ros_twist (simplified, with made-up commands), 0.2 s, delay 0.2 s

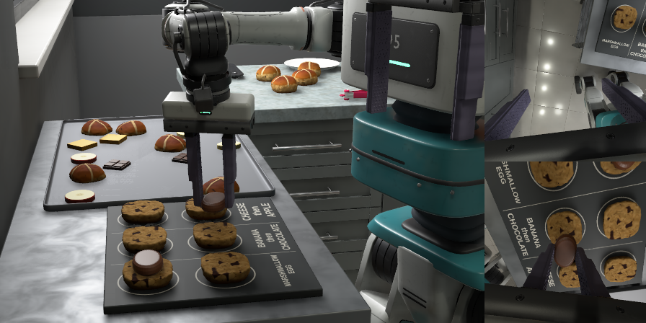R 427 -64 76, -10 -11 -99, 78 -62 0, 38. L 345 283 272, 0 0 -100, 0 -100 0, 128. Base. Camera 891 872 465, -46 -84 -30, -88 48 0

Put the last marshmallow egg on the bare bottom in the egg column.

right_twist: {linear: {x: 0.080, y: 0.224, z: -0.022}, angular: {x: -0.02, y: -0.01, z: 0.57}}
right_gripper: {position: 0.037}
left_twist: {linear: {x: 0.000, y: 0.000, z: 0.000}, angular: {x: 0.00, y: 0.00, z: 0.00}}
left_gripper: {position: 0.128}
cmd_vel: {linear: {x: 0.000, y: 0.000}, angular: {z: 0.00}}
